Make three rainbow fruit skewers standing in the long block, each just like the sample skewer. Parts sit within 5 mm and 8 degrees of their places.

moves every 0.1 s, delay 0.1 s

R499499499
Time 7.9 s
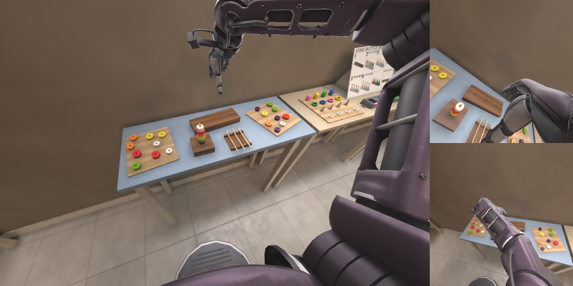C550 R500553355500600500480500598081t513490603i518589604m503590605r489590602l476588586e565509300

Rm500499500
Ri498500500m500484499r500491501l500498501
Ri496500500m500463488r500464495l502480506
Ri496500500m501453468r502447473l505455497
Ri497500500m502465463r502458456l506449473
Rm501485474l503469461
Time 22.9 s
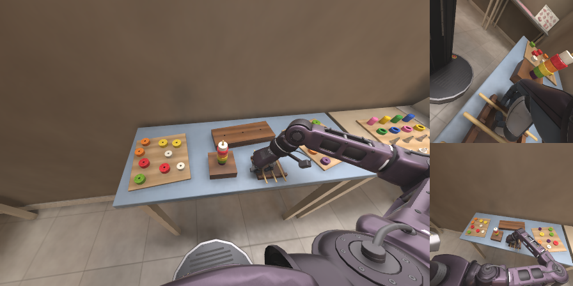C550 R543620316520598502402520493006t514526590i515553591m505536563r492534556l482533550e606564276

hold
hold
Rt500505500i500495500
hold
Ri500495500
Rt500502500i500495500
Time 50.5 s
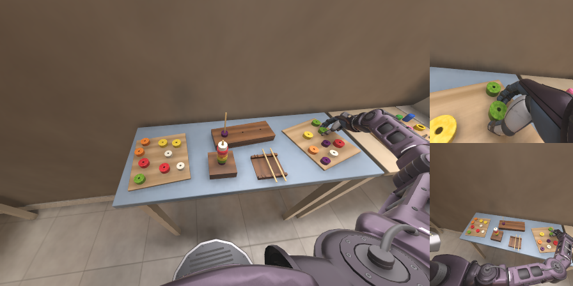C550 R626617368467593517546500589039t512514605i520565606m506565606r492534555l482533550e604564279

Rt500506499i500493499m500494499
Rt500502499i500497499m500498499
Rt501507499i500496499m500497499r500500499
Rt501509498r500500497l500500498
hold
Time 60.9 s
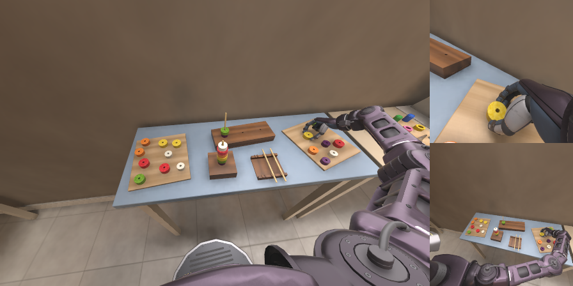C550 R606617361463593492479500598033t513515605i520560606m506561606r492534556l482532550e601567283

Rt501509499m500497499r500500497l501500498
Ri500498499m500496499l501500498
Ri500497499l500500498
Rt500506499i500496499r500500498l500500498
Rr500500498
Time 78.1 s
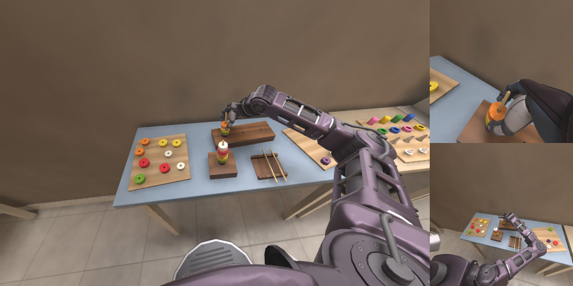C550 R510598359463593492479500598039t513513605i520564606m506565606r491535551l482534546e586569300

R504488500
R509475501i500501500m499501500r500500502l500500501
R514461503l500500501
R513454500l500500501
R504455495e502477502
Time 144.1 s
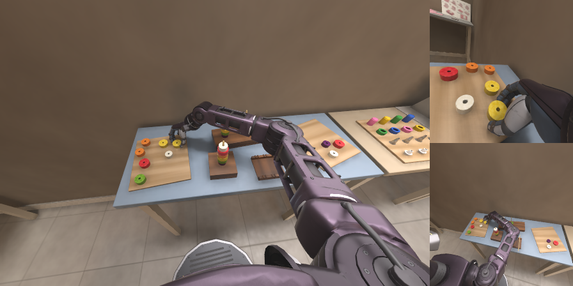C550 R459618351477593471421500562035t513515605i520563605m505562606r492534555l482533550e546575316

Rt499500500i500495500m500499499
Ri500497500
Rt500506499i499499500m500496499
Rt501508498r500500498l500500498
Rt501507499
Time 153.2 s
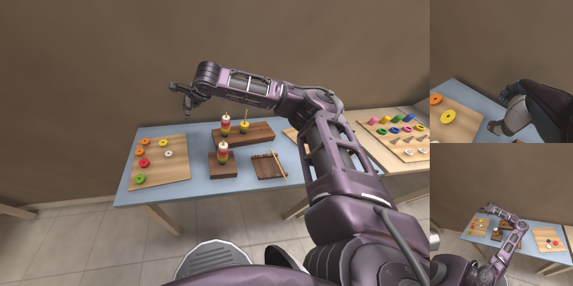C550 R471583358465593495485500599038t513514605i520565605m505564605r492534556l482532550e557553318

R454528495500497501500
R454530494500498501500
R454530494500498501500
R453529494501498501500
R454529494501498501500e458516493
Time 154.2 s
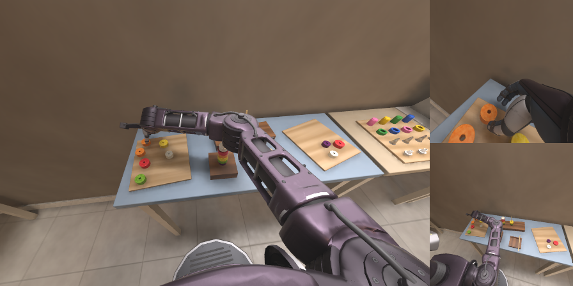C550 R428612354464593492479500598038t513514605i520565605m505564605r492534556l482532550e515568316

hold
R500499499
hold
R499500499
R498505498
R496510498
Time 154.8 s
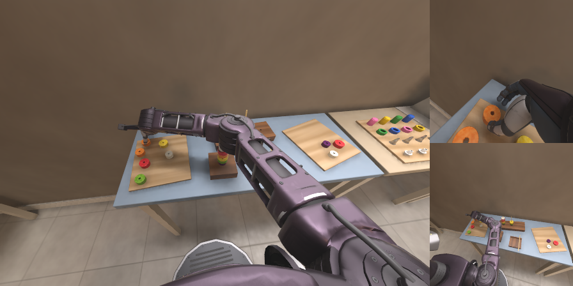C550 R426613354463593492479500598038t513514605i520565605m505564605r492534556l482532550e513569315

R495512498
R496510498
R498505498
R499501498
hold
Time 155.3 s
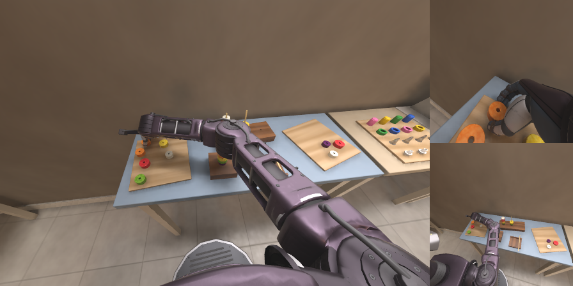C550 R425618353463593492479500598038t513514605i520565605m505564605r492534556l482532550e511571313

Rt500505500i500495500m500496501
hold
Rt500505500i500494500m500495500
Rt499500500i500494500m501494500
Rt500503499i500499499m500498499
Rt500508498i500498499m500498499r500500498l500500498
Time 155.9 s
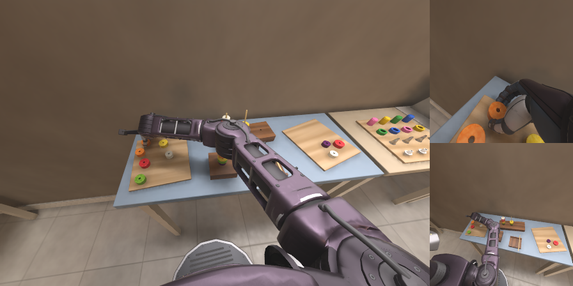C550 R424618353463593492479500598031t513516605i520559606m505560606r492534556l482532550e511571313

hold
Rm500497499r500500497
Ri499497500l501500498
Rr500500498
Rt501506499r500500498l500500498
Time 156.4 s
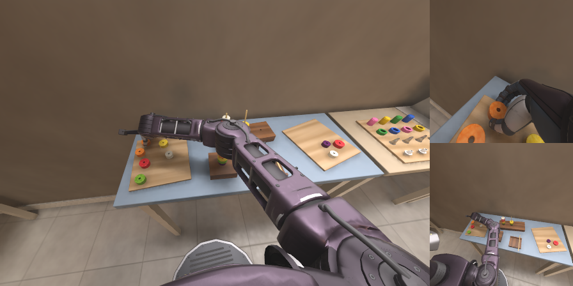C550 R425618353463593492479500598029t513518604i520560605m505560606r492534553l482532548e511571313

R500498499
R501492499
R502482499r500501498l500501499
R503467499
R505454500500501500500e508475507
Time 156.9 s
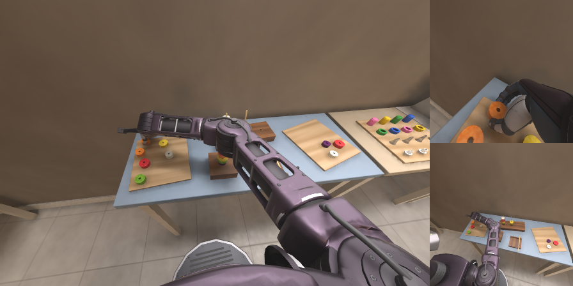C550 R425614353463593492479500598029t513518604i520560606m505560605r492534550l482533546e511570314

R510448500500502500500e512470508
R515448500500503500500e514469508
R524452502500504500500e521473508
R532456503500505500500
R541465503500506500500
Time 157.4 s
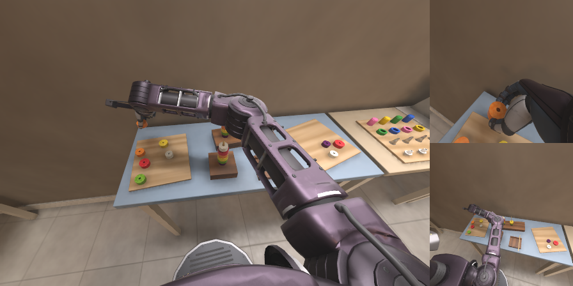C550 R432589354463593494484500599029t513518604i520560606m505560605r492535549l482533545e519555318

R547475503499506500500e544464504
R551485504500505500500e548463501
R555491505500505499500e552474497
R555497504499505499500e550490495
R554499505499505500500e548497493
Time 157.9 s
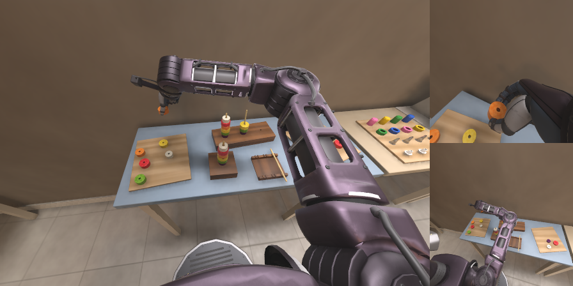C550 R457577356462593498494499600029t513518604i520560606m505560605r492535549l482533545e542541319

R554500505499506500500
R554500504500506500500
R554500503500505499500
R554500504500505499500
R553500505500505499500e540502480
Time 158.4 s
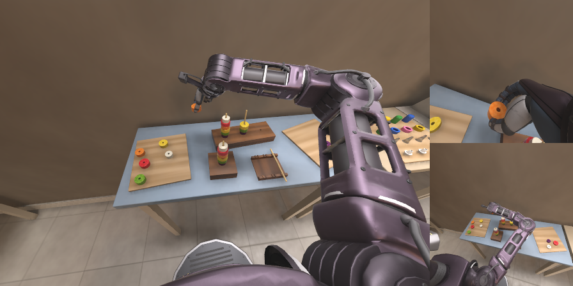C550 R486577359462592502504500600029t513518604i520560606m505560605r492535549l482533545e567542313

R553501504500505500500e539501477
R554501504500504500500
R554501504500504499500
R550502504
R543503504500501500500
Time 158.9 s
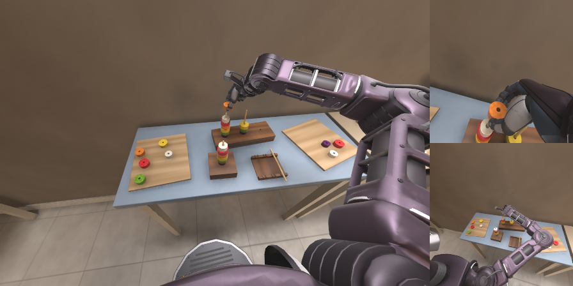C550 R515577362462593505512500599029t513518604i520560606m505560605r492535549l482533545e587544301

R531503503500501500500
R519503501
R508502500
hold
hold
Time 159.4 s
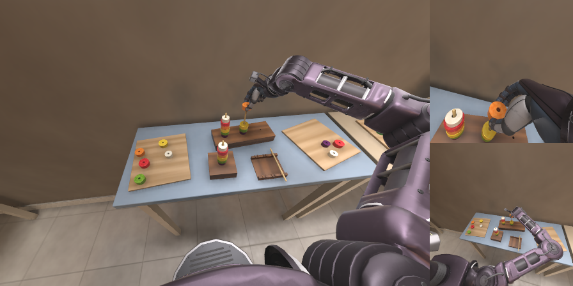C550 R530579363463593505514500599029t513518604i520560606m505560605r492535549l482533545e595547293

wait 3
R499500500
R499502500501500500500
R499505500
R500509499
R500513499
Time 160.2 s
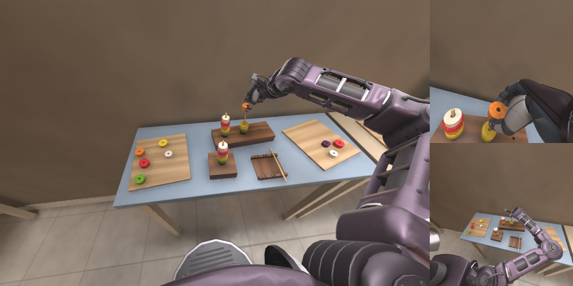C550 R530580363463593506514499599029t513518604i520560606m505560605r492535549l482533545e595547293

R500518499
R500525498
R501530498
R501527498
R500521499
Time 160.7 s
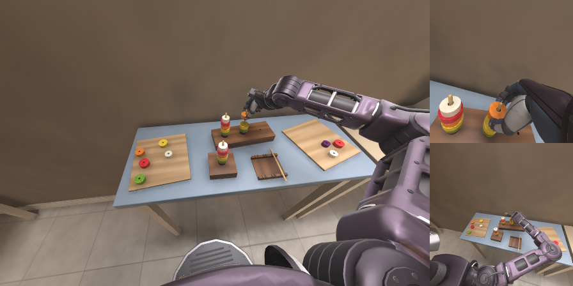C550 R531591363463593506514499599029t513518604i520560606m505560605r492535549l482533545e596552293

R500513499
R499507499
R499502499
hold
hold
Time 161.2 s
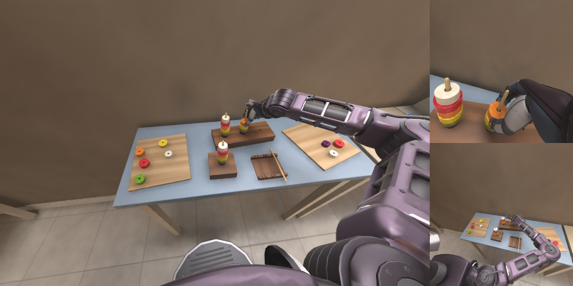C550 R531598363463593506514499599029t513518604i520560606m505560605r492535549l482533545e596554292

Rt500504499i500497499m500497499
Rt500501500i500499500m500499500
Rt500499500i500501500m500501500
Rt500497500i500504500m500504500
Rt500497500i500504500m500504500
hold
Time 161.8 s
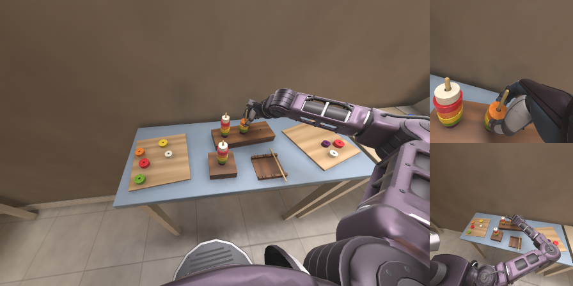C550 R531598363463593506514499599033t513516604i520561606m505562606r492535549l482533545e596554292

Rt500499500i500503500r500499502l500500501
Ri500502500r500499504l500500503
R500499499i500501500
R503493499r500500504l500500502
R510487498t500499501i500501500m500501500r500500502l500500501
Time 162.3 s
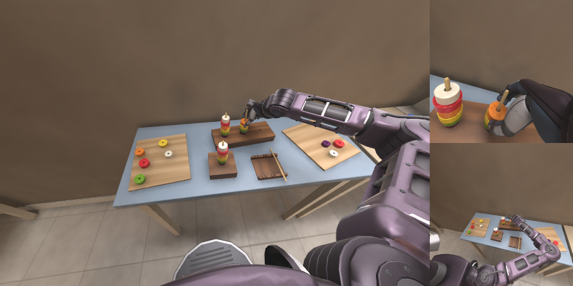C550 R531598363463593506514499599038t513514604i520565606m505564606r492534553l482533548e596554292

R526486495r500500502l500500501
R541489492500502500500t500499500
R551495491500505500500l501499502
R554500491500507500500
R553505491500508500500
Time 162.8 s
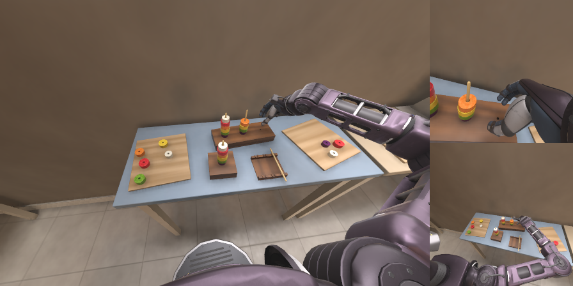C550 R551593360463593508519499598040t513513605i520566606m505565606r492534556l482533550e603553282

R552506491500509500500
R554507492499510499500
R554508492499510499500
R553508491500510500500
R553508491500510500500
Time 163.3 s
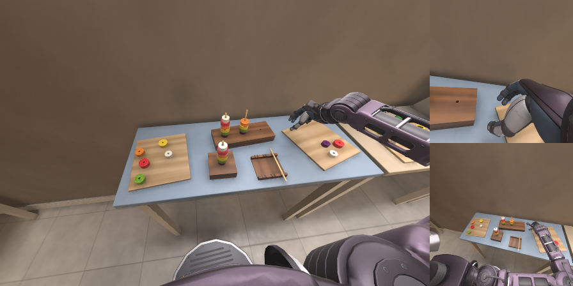C550 R579597356465593513535500594040t513513604i520566606m505565606r492534556l482532550e610553266

R554507492500510500500
R553508492500510500500
R553508491500511499500
R552509491499510499500
R552510492500509500500
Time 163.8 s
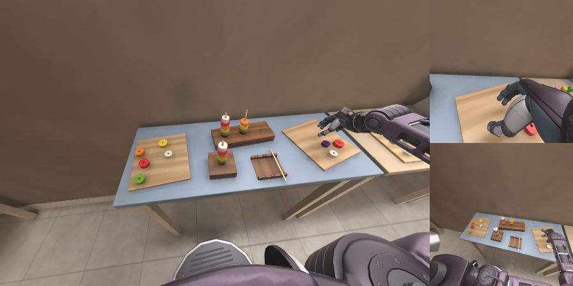C550 R608601351468593520552500586040t513513604i520566606m505565606r492534556l482532550e613553256

R551513492500508500500
R546516493500506499500
R539517494500504499500
R525517496
R512514498
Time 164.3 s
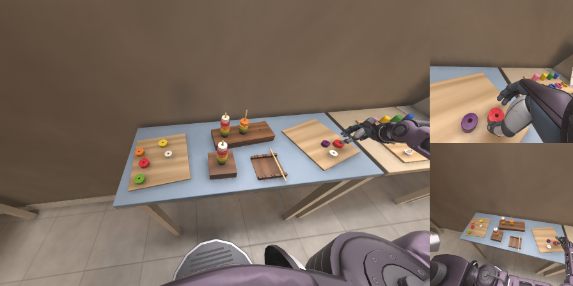C550 R633609347470593523561500579040t513513604i520566606m505565606r492534556l482532550e613553255

R503507500
hold
R498499500500501500500
hold
hold
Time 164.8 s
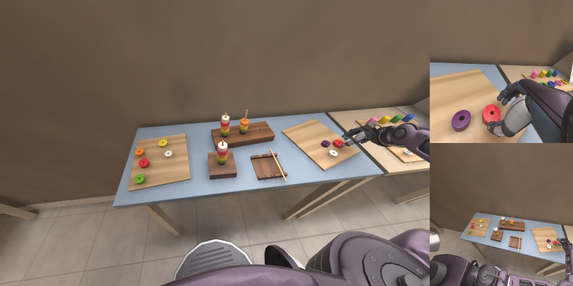C550 R635612347470593523561500579040t513513604i520566606m505565606r492534556l482532550e612554257

hold
hold
hold
R497499500
hold
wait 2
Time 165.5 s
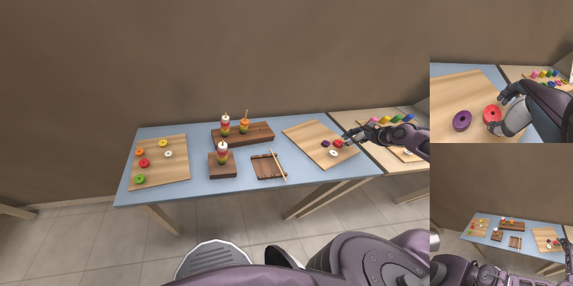C550 R635612347470593523561500579040t513513604i520566606m505565606r492534556l482532550e612554257

R497506501
R495511502
R494512503
R495510502
R497506501
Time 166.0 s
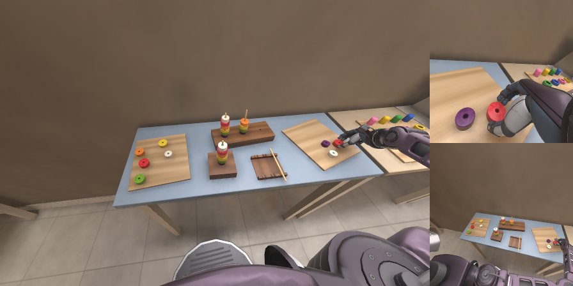C550 R633617348470593523561500579040t513513604i520566606m505565606r492534556l482532550e612554259

hold
hold
Rt500505500i500494500m500495500
hold
Rt500505500i500494500m500494500
Rt500499500i500494500m500499500
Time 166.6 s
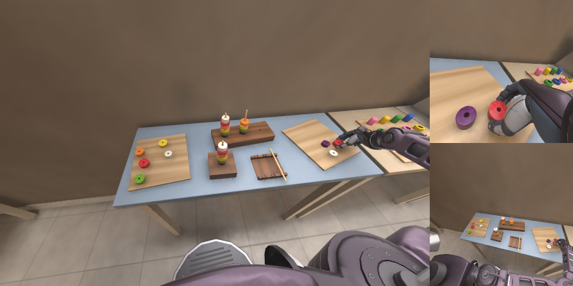C550 R633618348470593523561500579034t513516605i520562606m505562606r492534556l482532550e612554260

Rt500504499i500498499m500498499r500500499l500500499
Rt500507499i500498499m500497499r500500497l500500498
hold
Rt501507499i499497499m500497499l500500498
Rt500505499r500500498l500500498
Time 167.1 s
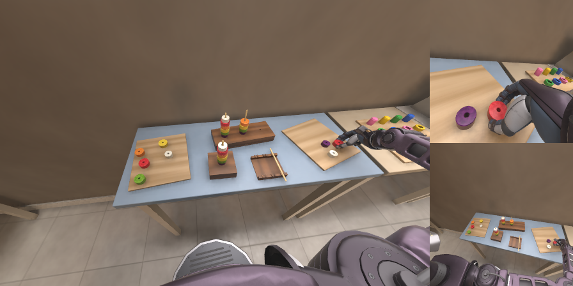C550 R633618348470593523561500579032t513516604i520560605m505561605r492534553l482532549e612554260

Ri500498500l500501498
Ri500498500r500501498
R498498500
R497491500
R496482500
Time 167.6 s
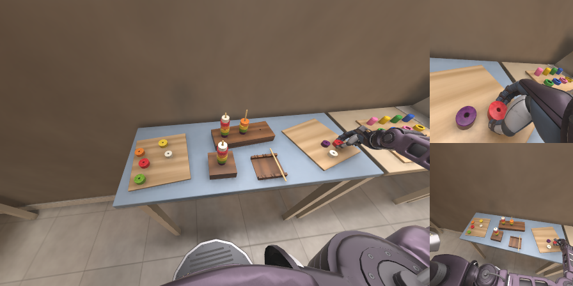C550 R633618348470593523561500579031t513516604i520560605m505561605r492535551l482533546e612554259

R490470500500499500500
R482460501500497500500
R471459504500495500500
R461465505500494500500t501506500
R454472507500493500500i499497499
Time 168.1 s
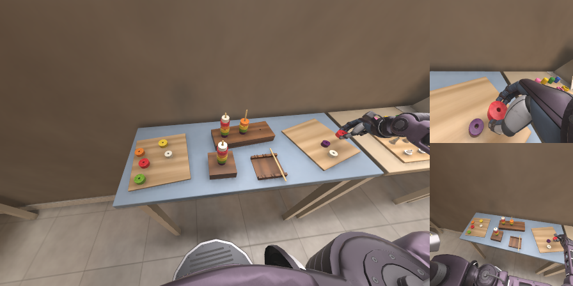C550 R626602349469593522558500581031t513516604i520560605m505561605r492535551l482533546e613552255

R451478507500491500500t501507499l500501499
R449483507500491500500r499500499
R447486507500491500500i500497500
R447487508500491500500
R447488508500491501500
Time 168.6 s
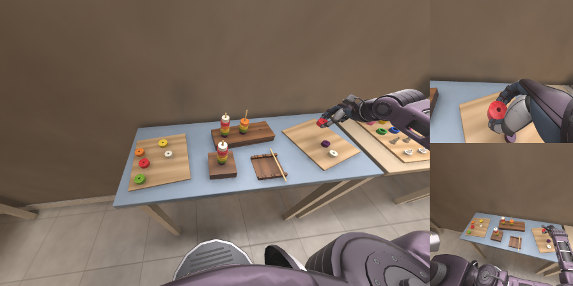C550 R603591353467593518547500588031t513517604i519560605m505561605r492535550l482534545e612551257

R446488508500490501500
R446488507500490500500
R447488507500491500500
R448488507500491500500t500505499
R448488507500491500500t500506499e488499529
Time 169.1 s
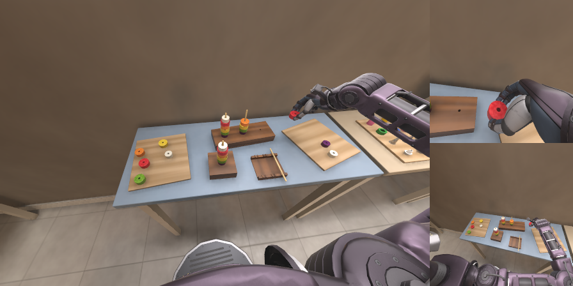C550 R573584357465593512530500595031t513517604i520560605m505561605r491535550l482534545e609553268

R447489507500491500500t499505499
R447490507500492500500t500506499
R447491507500494501500t500505500i500498500
R451494506500496501500
R457497505500497500500m500498500r500500501
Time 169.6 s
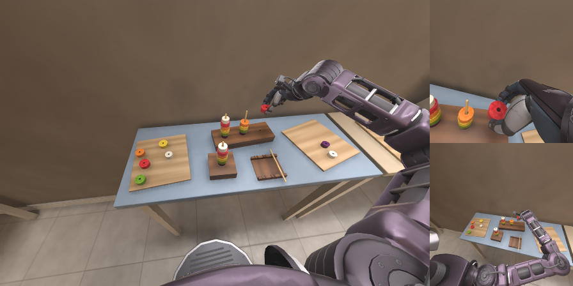C550 R545580361463593506516500599031t513516604i520560606m505561605r491535550l482534545e601554285

R469499503t500505499l501499501
R480501502
R491501500
hold
hold
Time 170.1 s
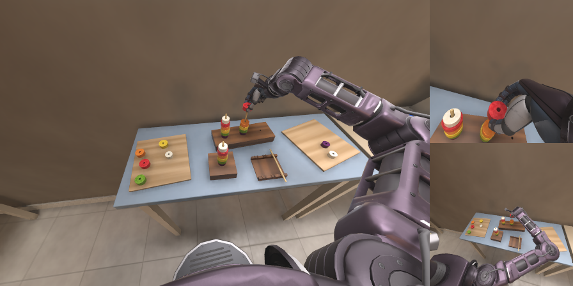C550 R531580363463593505513500599031t513517605i520560606m505561606r491535551l482534546e594555294

hold
hold
hold
hold
hold
R500500499
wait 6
R498500499t501505499i499497499m500497499
R498502498
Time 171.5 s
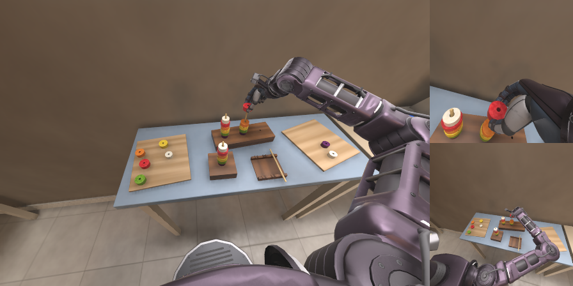C550 R531580363463593505513500599031t513517604i520560606m505561606r491535551l482533546e595555294

R499505498
R500509499
R499516499
R499523499
R500526499
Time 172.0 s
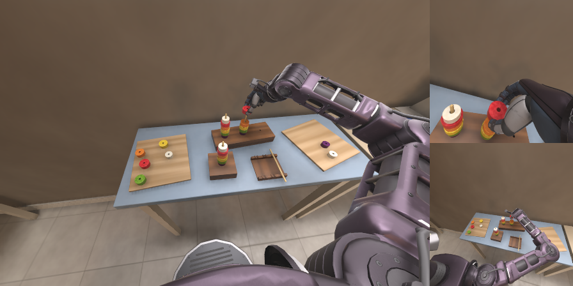C550 R531584363463593505513500599031t513516604i520560605m505561605r491535551l482533546e595557294

R500525499
R500517499
R499509499
hold
hold
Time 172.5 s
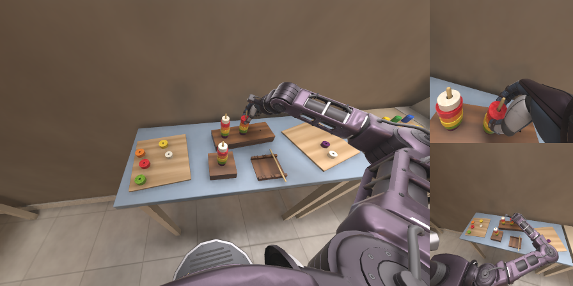C550 R531595363463593505513500599031t513516604i520560605m505561605r491535551l482533546e595560292

hold
Rt500502500i500499500m500499500
Rt499500500i500500501m500499500
Rt500498500i500502500m500502500
Rt500496500i500504500m500504500
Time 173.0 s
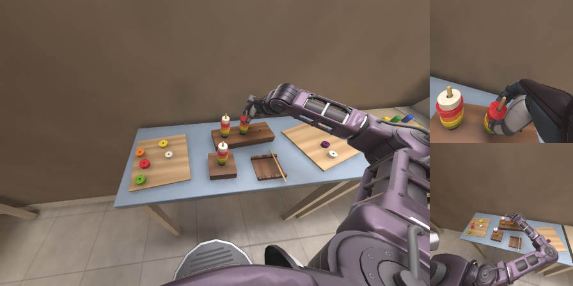C550 R531595363463593505513500599033t513516604i520560606m505561606r491535551l482533546e595561293

hold
Rt500499500i500504500m500503500r500500501l500500501
Rr500500502
Rr500499503l500499502
R502496499l500499502
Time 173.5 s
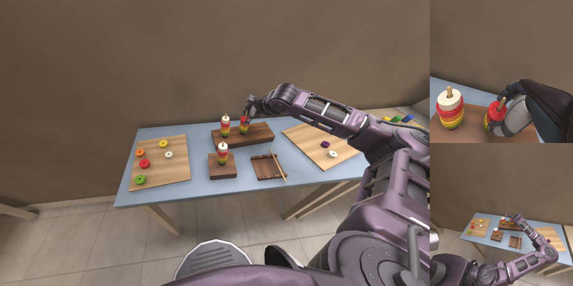C550 R531595363463593505513500599040t513513604i520566606m505566606r491534552l482533547e595561293

R506489498r500500502
R517486494500501500500t500503500i500498500m500498500l500500502
R534489489500502500500t500507499i500496499m500496499r500500499l501501500
R547496484500504500500t500502500i500498500m500499500r500500501l501500501
R552502482500507500500t500505499i500496499m500497499r500500499l501500499
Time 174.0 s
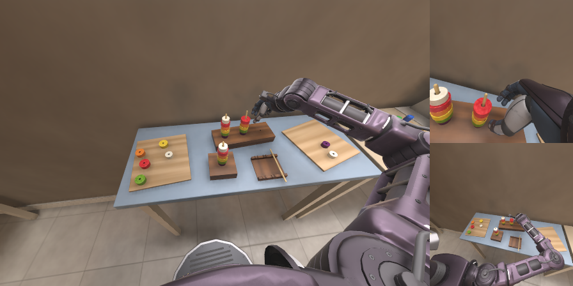C550 R542591360463593506516500599034t513517604i520563605m505563605r491534554l482533549e600558287

R552506481500509500500t500501500i500499500m500499500r500500501l500500501
R552509482500511500500t500505500i500497500m500497500r500500499l500500499
R552511482500511499500t500500501i500500501m500499500r500500501l500500501
R552512482499511499500t500498500
R552512482499511500500t500497500i500501500m500501500
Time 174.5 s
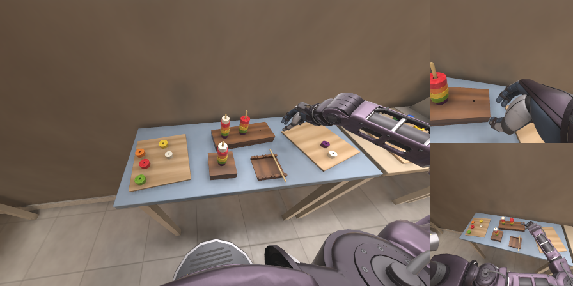C550 R570595351465593513533500595029t513520604i520561606m505561605r492534555l482533550e610553266

R552511482500512500500
R552511482500512500500e505492469
R552512482500511499500e503495473
R551513483500511500500
R551515483500511500500
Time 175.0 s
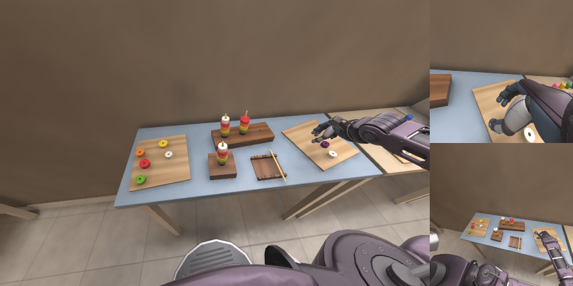C550 R598601341468593519551500586032t513517604i520562605m505562605r492534555l482533550e613548249

R548517484500509499500
R543520485500506499500
R532520489
R517517494
R506511498500501499500
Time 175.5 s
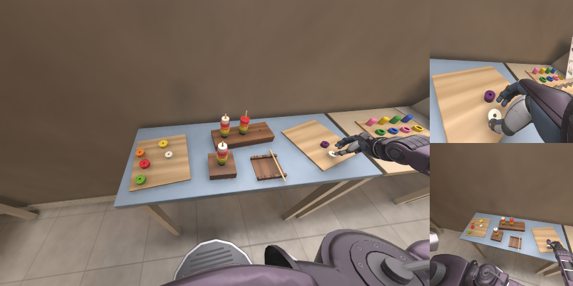C550 R620611334470593523561500579032t513517604i520562605m505562605r492534555l482533550e613546242

R501505500
hold
hold
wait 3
R497499501
hold
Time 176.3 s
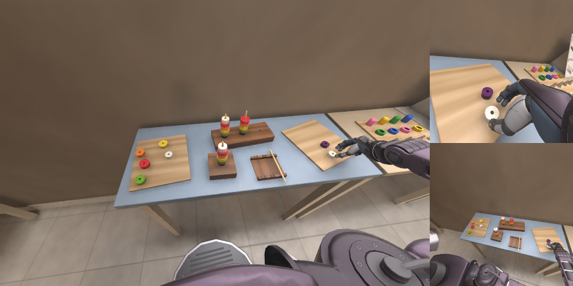C550 R621614334471593523562500579032t513517604i520562605m505562605r492534555l482533550e613546243

hold
hold
R497506501e500507502
R496512502
R495513503
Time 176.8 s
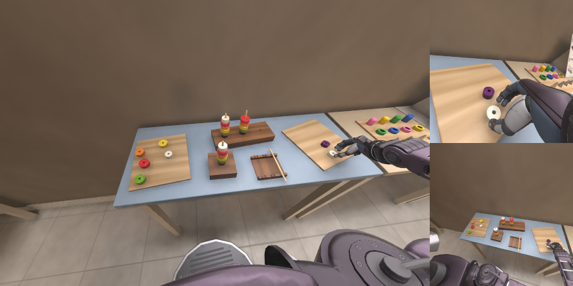C550 R620614334471593523562500579032t513517604i520562605m505562605r492534555l482533550e614546244

R495510503500500501500
hold
R498502500
hold
Rt500505500i500495500m500496500
hold
